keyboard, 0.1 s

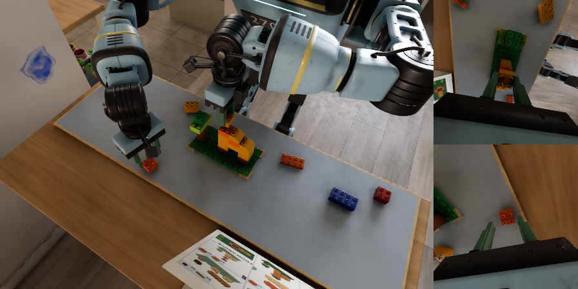R -177 603 377, 0 100 1, -71 1 -70, 48. L 27 506 434, 0 100 0, 53 0 85, 30. Base. Camera 660, 1 82 57, 100 -1 0

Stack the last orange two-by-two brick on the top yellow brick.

R> f2 s1 L> d2 f3 j1 x30
